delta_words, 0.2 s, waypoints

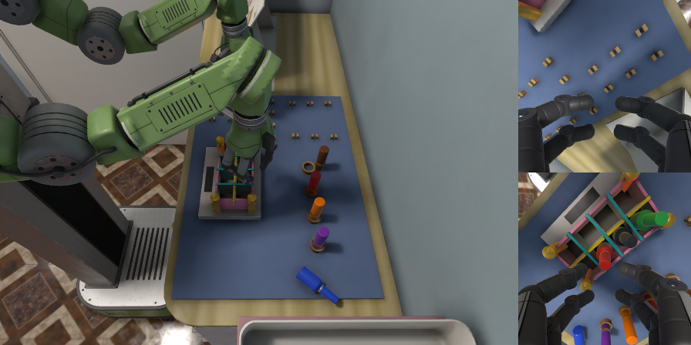R -5 557 386, 0 100 0, 64 0 77, 35, tips 18 -27 146, 18 24 147, -18 21 147, -18 -21 146. L -22 571 676, 14 99 0, -76 11 64, 21, tips 18 18 130, 18 -19 131, -18 -19 131, -18 19 131. Base. Camera 1570, 2 83 55, 100 -2 0

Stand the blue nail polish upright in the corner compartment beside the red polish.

R right 10 up 10 near 15 tipaway 0 open 9t500497500i500507500m500510500r500492500 L away 1 tipleft 1 open 1t500500500i500500500m500500500r500500500 B499500500
